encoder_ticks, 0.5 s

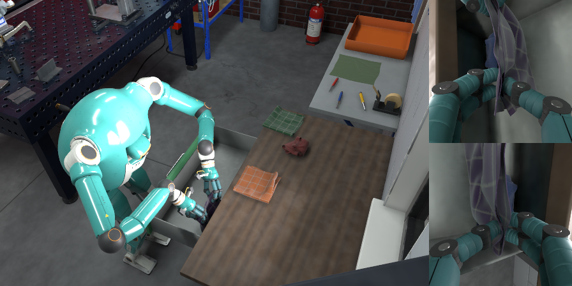R joints 75 56 -73 126 29 -75 88, 476 -94 735, 52 16 -84, 84 5 54, 0, tips 0 -7 143, 12 8 145, -12 9 145. L joints 52 44 -44 117 41 -58 46, 482 20 736, 39 -56 -73, -80 17 -57, 0, tips 0 9 144, 12 -7 145, -12 -9 146. Torso joints 397. Base. Camera 958 -872 2078, -32 64 -70, 91 42 -4
2903,2680,1222,3483,2380,1198,3048,0,0,-7,143,12,8,145,-12,9,145,2643,2553,1547,3382,2516,1392,2577,0,0,9,144,12,-7,145,-12,-9,146,397,0,0,2048

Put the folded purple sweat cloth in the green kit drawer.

2875,2671,1207,3491,2346,1195,3063,0,0,10,134,12,-6,138,-12,-7,138,2613,2548,1537,3390,2492,1400,2582,0,0,-11,134,12,7,139,-12,7,138,396,0,0,2048
